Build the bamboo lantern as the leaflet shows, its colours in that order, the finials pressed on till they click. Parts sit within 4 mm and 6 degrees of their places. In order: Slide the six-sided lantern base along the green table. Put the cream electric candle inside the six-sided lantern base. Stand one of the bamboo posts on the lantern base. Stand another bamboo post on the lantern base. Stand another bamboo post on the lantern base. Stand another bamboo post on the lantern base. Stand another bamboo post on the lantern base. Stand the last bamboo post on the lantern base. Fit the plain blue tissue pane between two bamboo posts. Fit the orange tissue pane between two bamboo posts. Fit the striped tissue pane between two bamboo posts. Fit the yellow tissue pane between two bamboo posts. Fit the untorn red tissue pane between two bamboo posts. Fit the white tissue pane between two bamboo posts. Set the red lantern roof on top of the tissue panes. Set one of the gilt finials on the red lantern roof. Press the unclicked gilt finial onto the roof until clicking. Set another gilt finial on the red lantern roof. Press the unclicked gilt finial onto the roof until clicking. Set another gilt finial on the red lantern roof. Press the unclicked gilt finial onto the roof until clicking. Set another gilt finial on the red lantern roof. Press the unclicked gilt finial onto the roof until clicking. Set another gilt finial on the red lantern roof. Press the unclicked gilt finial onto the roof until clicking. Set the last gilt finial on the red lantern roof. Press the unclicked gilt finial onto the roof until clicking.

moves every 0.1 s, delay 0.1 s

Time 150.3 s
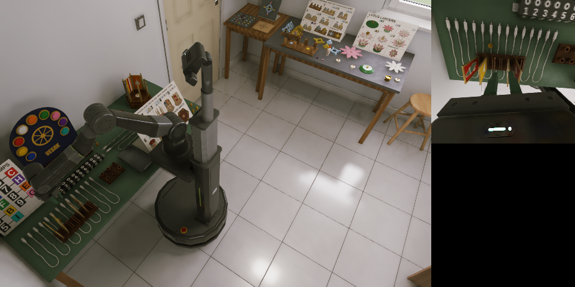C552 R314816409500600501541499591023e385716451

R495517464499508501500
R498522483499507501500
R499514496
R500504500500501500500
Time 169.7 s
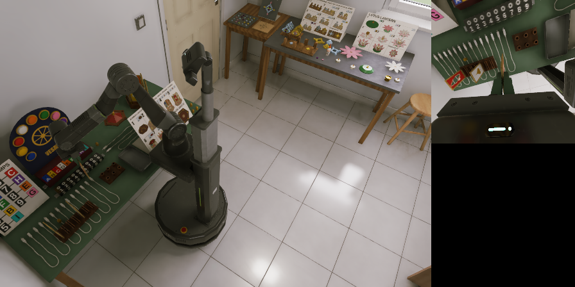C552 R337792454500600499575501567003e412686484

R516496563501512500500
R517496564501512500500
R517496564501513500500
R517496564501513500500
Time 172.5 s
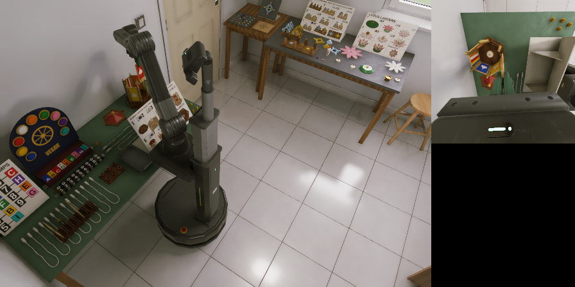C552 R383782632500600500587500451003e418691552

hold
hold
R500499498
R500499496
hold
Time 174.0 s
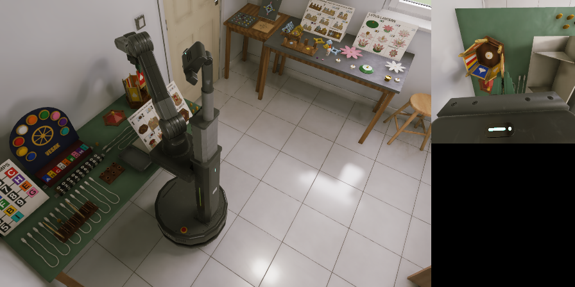C552 R381797632500600499587500451003e414694556

R496552501501500500500
R498539500
R499525499
R500517499
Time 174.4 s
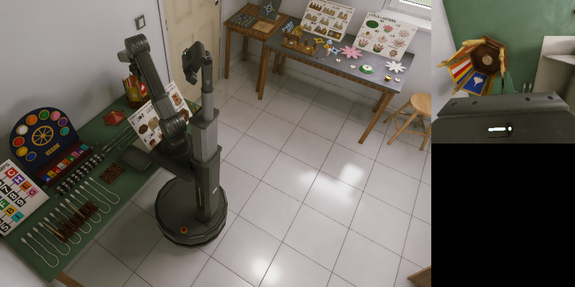C552 R380818633500600500587500451003e408702564

R500514499
R500514499
R500512499
R500507499
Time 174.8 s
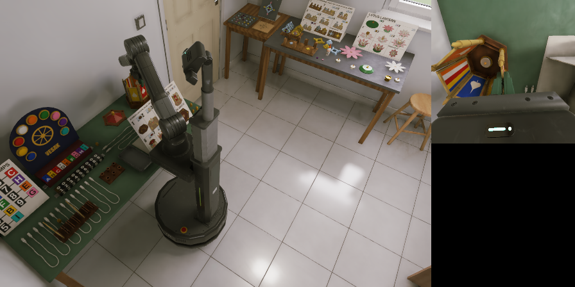C552 R380825633500600500587500451003e406706568

hold
hold
R500499499500500500516
hold
hold
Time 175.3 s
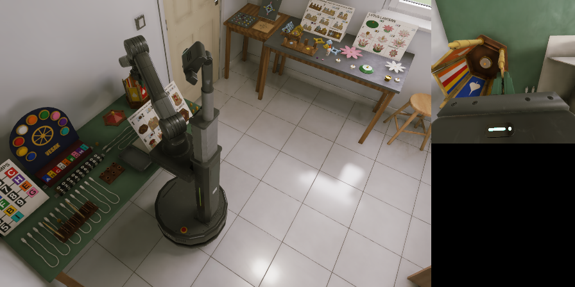C552 R379826633500600500587500451003e405706568

hold
hold
hold
hold
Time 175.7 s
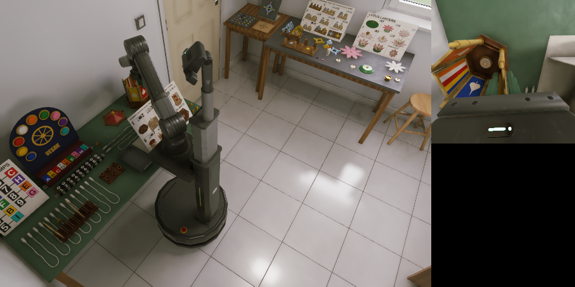C552 R379826633500600500587500451019e405706568

hold
R501485498
R500469497500499500504
R498458489500494500500
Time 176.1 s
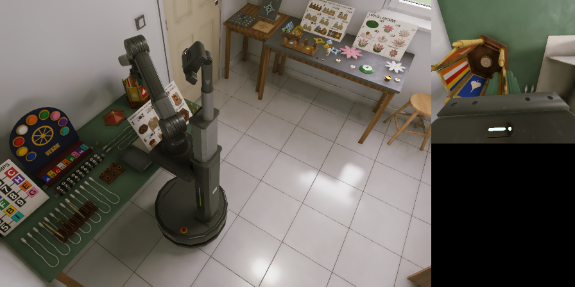C552 R380821633500600500587500451019e406705567

R495457477500490500500
R490471460500488500500
R487489446500488500500
R485498440500489500500
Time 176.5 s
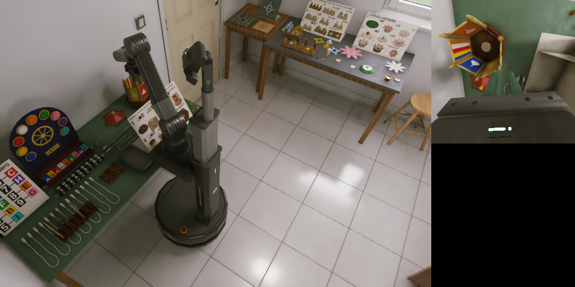C552 R376807620500600500594500465023e410695555

R485501439500489500500
R485502439500489500500
R485503440499489500500
R486503440499489500500
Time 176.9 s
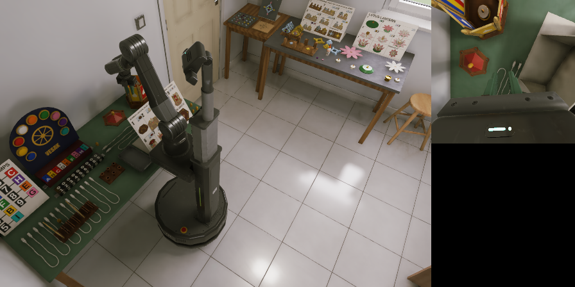C552 R369808593500600501598500481023e411688539

R486503440499489500500
R485502439499489500500
R485502440500489501500
R485503440500490501500
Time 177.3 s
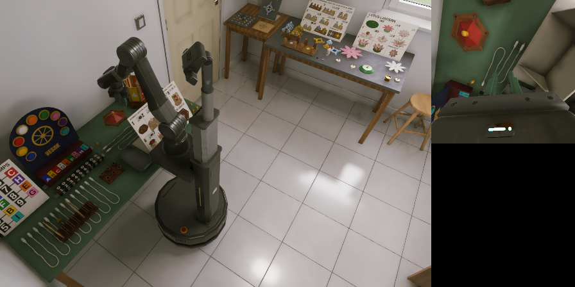C552 R362809563500600501600500501023e412684523

R485503440499490500500
R485502440499489500500
R484502440499489500500
R485503440499489500500
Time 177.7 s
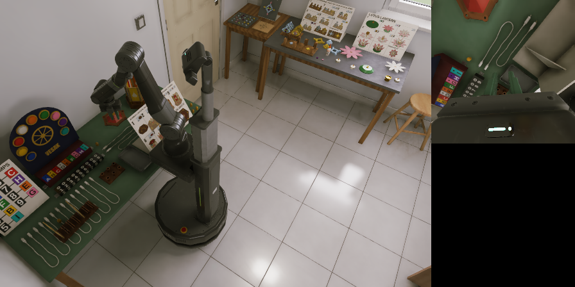C552 R355811537500600501599499517023e412683512

R485503440499489501500
R484503440499489501500
R484503441499489500500
R484503441499490500500
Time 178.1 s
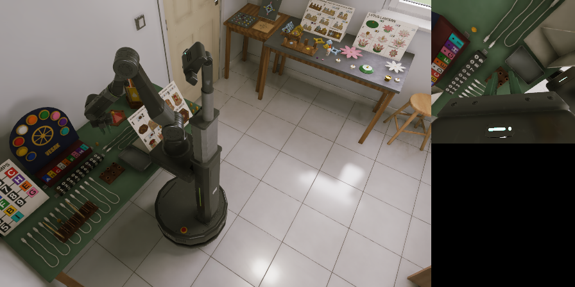C552 R349812510500600501594500534023e409684501

R484503440499490500500
R484502440499489500500
R484502440499489500500
R484503440499489500500
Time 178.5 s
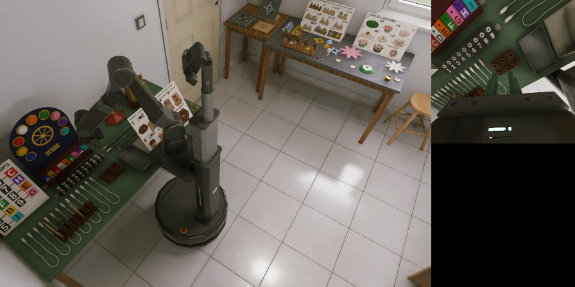C552 R342813483500600501587499549023e405687490

R484503440499489500500
R484503441499489501500
R484502441499489500500
R484502440499490500500
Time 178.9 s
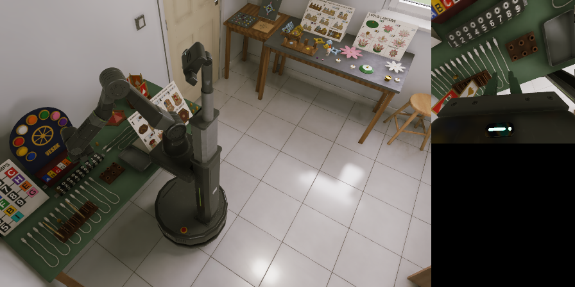C552 R336815460500600501579499561023e401691480

R484503440499490500500
R485503441499489500500
R485503442499489500500
R485505444499489501500
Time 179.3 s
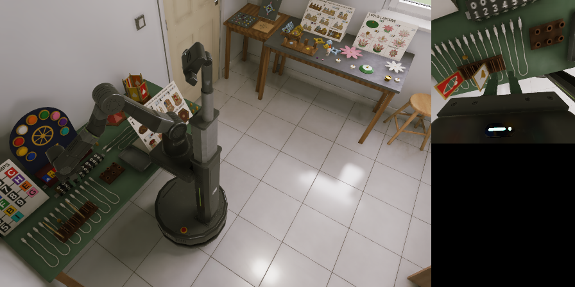C552 R328816430501600501566499575023e394702463

R487509449499489501500
R492517466499491500500
R496522484500493500500
R498515495
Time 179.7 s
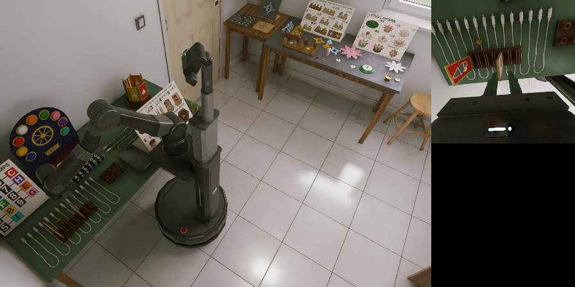C552 R325822414500600501556499583023e391710454

hold
hold
hold
hold
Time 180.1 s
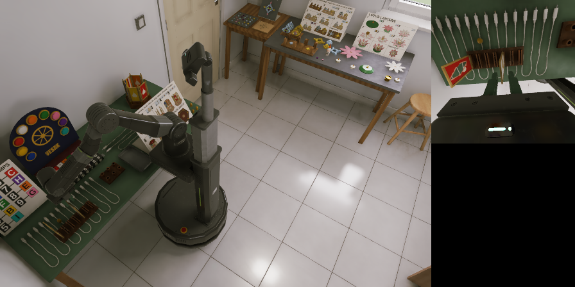C552 R324825413500600501555500584023e389712452

R501499502
R501499503
hold
hold
hold
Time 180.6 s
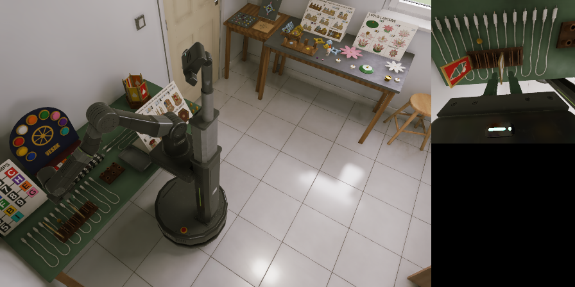C552 R324825414500600501555500584023e389712452

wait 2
R500508501
R500516502
R500519502
R500516501
R501509501
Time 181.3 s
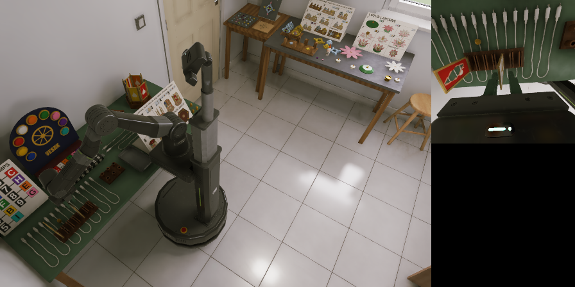C552 R324831414500600501555499584023e388715451

R501503501
hold
R501499500499500500477
hold
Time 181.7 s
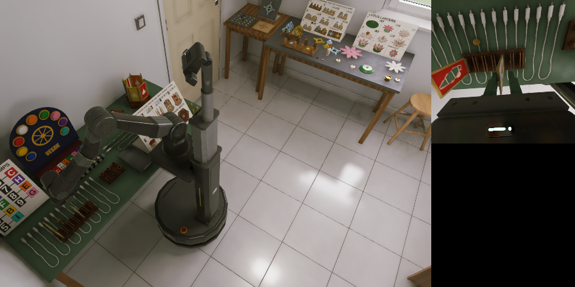C552 R324833414500600501555500584023e387716450

hold
hold
hold
hold
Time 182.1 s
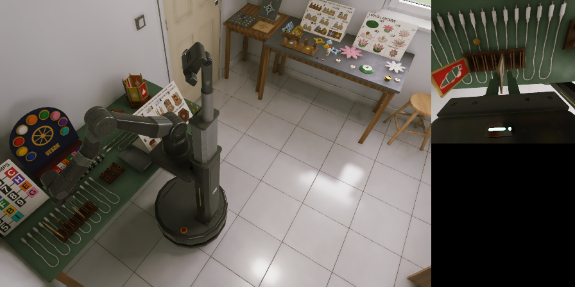C552 R324833414500600500555500584003e387716450

hold
hold
R500485501
R500469501
R501453501
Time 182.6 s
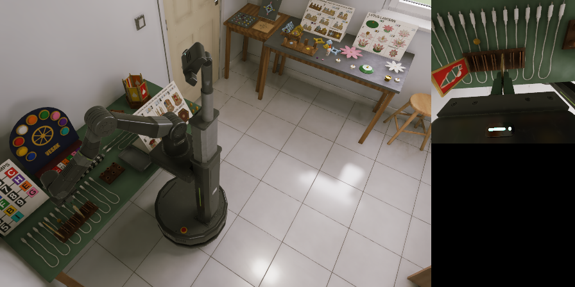C552 R324831414500600500555500584003e388715451

R501442501
R501437501
R501441503
R504457514501501500500
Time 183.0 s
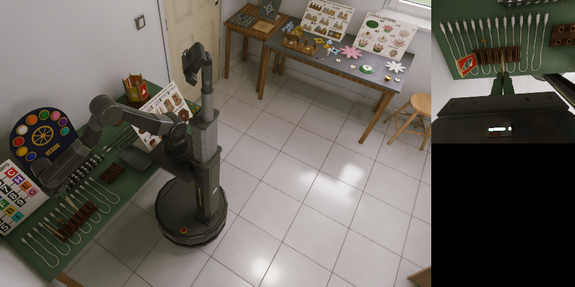C552 R324804414500600500555501584003e396703459

R507475528501502500500
R511487544500503500500
R514493555500503500500
R516495560500503500500
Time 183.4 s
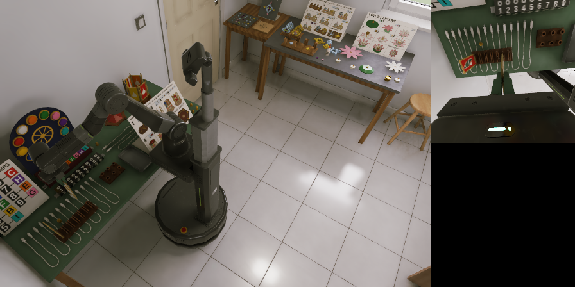C552 R327794426500600500557500582003e401696467

R516495561500503499500
R516495561501503499500
R516496560501503500500
R516496560501503500500
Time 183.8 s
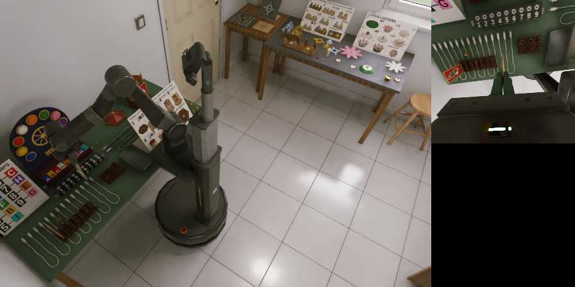C552 R334791456500600500561500579003e411686485

R515495560500504500500
R515495560500504500500
R516495560501503500500
R516495560501503500500
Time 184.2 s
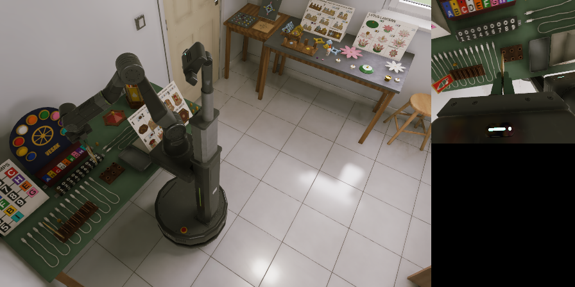C552 R341790482500600499566501576003e420681497

R515495561501503500500
R515495561501503500500
R516496560501503500500
R516496561501503500500
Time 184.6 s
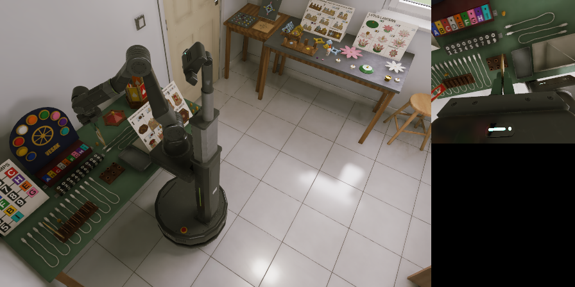C552 R347788506500600499569501573003e425679503

R515495561501503499500
R515495561501504499500
R515496560501504500500
R515496560501503500500
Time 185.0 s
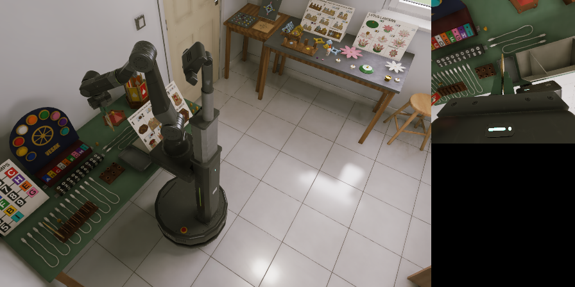C552 R353786532500600499572501569003e428679509

R515495561501503500500
R514495561501503500500
R515495561501503499500
R515495561501503499500
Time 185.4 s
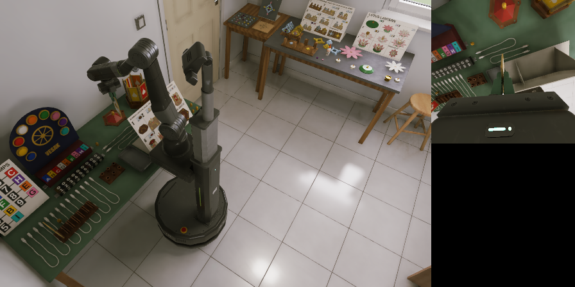C552 R360784559499600499576501565003e427679515

R515496561501503500500
R514496561501503500500
R514495561501503500500
R515495561501504500500
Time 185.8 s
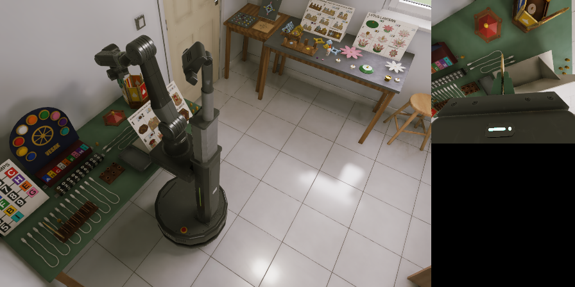C552 R366782586499600499579501562003e422681526

R515495561501504499500
R515496561501503499500
R515496560501503500500
R516495559501503500500
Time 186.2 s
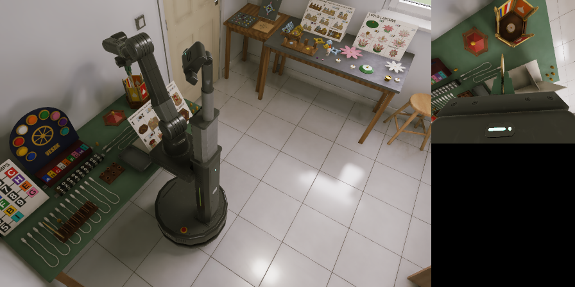C552 R374780616500600499582500557003e417688544

R515495559501503500500
R515496558501503500500
R514497553501503500500
R511504538501503500500
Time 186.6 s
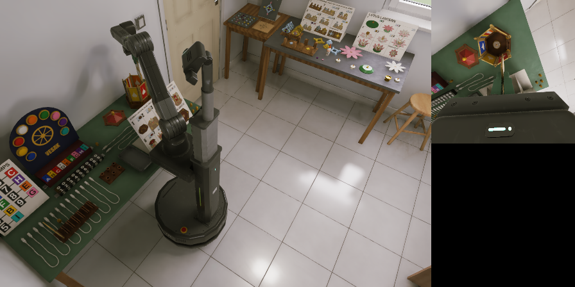C552 R379779640500600500584500554003e415695557

R506510522
R502507509501501500500
R501502501
hold
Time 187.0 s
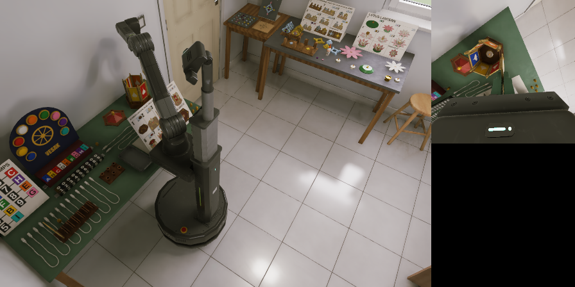C552 R382782652500600500586500551003e413702567

hold
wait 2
R500498498
R500498496
hold
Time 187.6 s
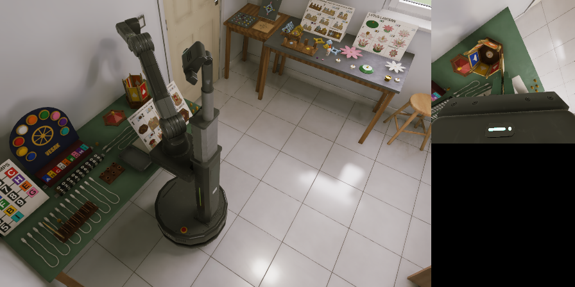C552 R382782652500600500586500551003e413701566

hold
hold
hold
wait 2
R499512498
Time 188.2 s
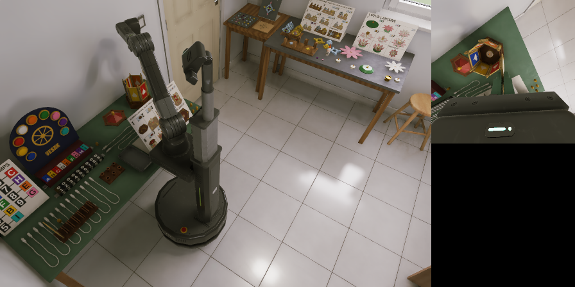C552 R382782651500600500586500551003e413701566

R498528497
R496544496
R495554496500500500500
R495557496
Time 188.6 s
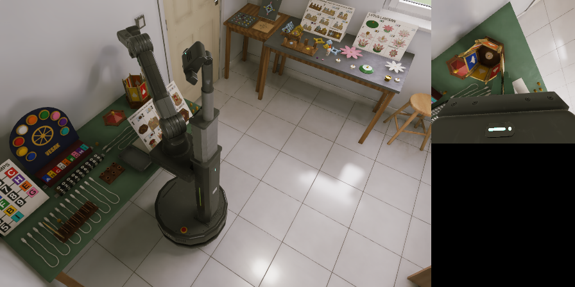C552 R381797651500600500586500551003e411704568

R496552496
R497538496
R499525497
R500517498
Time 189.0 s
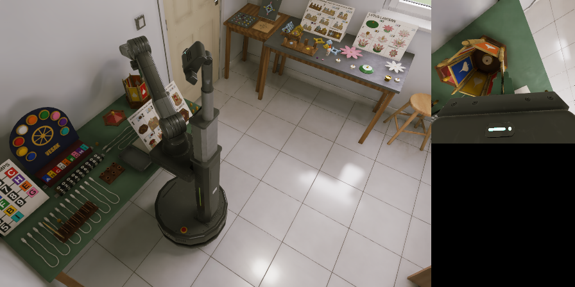C552 R379817650500600500586500551003e407711574

R500514498
R500513499
R500512499
R500507499
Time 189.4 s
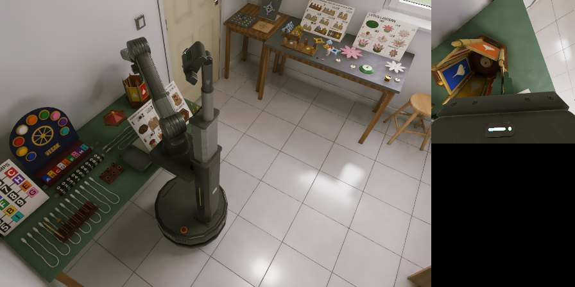C552 R379825649500600500586500551003e405714577

hold
hold
R501499498500500500516
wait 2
R500499499
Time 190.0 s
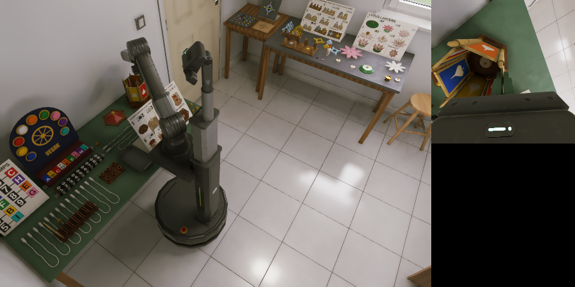C552 R379826649500600500586500551011e405714577

hold
hold
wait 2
R500485499
R499469498500499500519
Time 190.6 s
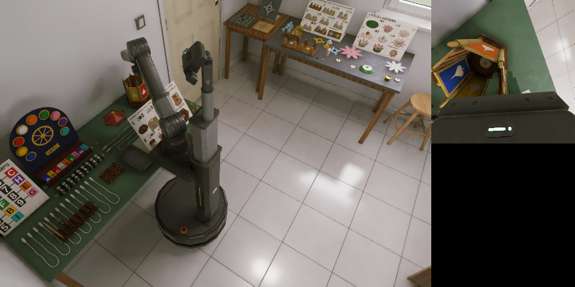C552 R379825649500600500586500551019e405714576

R493458491500497500500
R484458482500494500500
R470474469500492500500
R460493459500492500500
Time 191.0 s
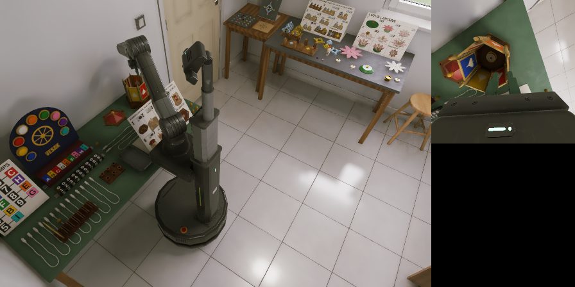C552 R376810646500600500584500555023e406707570

R455503455500493500500
R455506454500493500500
R456507454500493500500
R457509455500493501500
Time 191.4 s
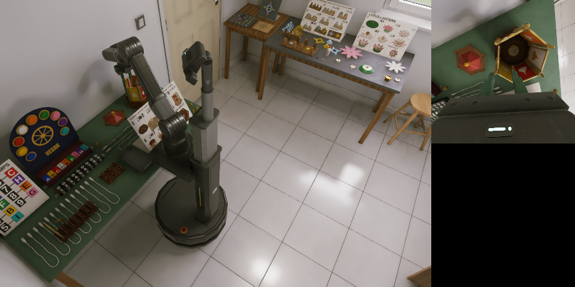C552 R354810624500600500576499565038e396703556

R458515456500493501500
R460523458499492500500
R465535464499492500500
R472546472500491501500
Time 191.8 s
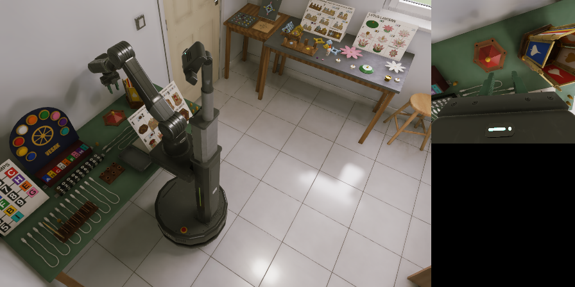C552 R336819606501600500567500574038e385708549

R482554481500491501500
R490556488500493501500
R496547495500495501500
R500534498500496500500
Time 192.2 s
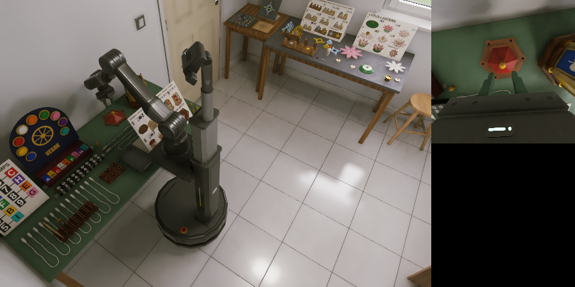C552 R328843598500600500558500581038e374720551

R501517500
hold
hold
hold
